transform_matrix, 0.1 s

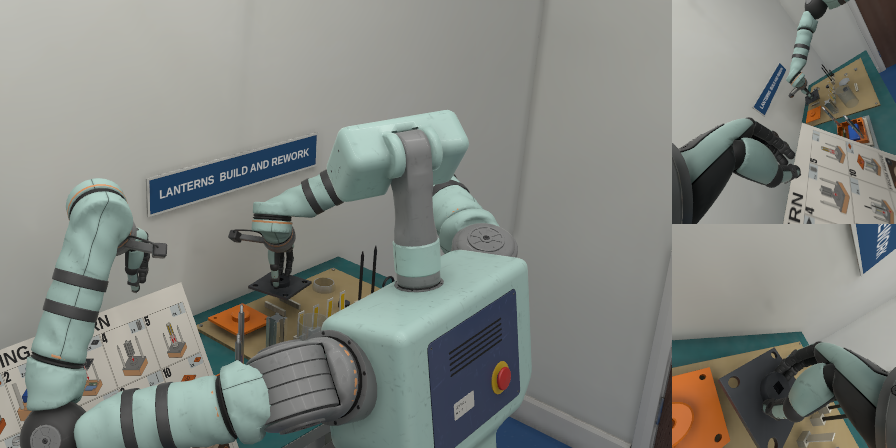R 600 -318 87, 0 0 -100, 39 -92 0, 34, tips 13 16 105, 21 62 105, 6 63 105. L 426 199 324, 10 -14 -99, -58 80 -17, 9, tips 13 -29 105, 18 -50 105, 4 -50 106. Base. Camera -573 1013 957, 57 -73 -39, -78 -63 5
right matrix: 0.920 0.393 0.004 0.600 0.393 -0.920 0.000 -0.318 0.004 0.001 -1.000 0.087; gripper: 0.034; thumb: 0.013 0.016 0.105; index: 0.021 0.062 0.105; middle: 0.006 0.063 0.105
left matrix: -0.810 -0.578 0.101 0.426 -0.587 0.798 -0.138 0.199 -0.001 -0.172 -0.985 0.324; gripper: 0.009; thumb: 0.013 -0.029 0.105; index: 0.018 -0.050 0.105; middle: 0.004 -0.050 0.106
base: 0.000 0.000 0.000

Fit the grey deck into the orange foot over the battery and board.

right matrix: 0.826 0.563 -0.001 0.580 0.563 -0.826 0.003 -0.283 0.001 -0.003 -1.000 0.119; gripper: 0.019; thumb: 0.015 0.043 0.097; index: 0.019 0.048 0.102; middle: 0.005 0.049 0.101
left matrix: -0.810 -0.578 0.102 0.426 -0.587 0.798 -0.137 0.199 -0.002 -0.171 -0.985 0.324; gripper: 0.008
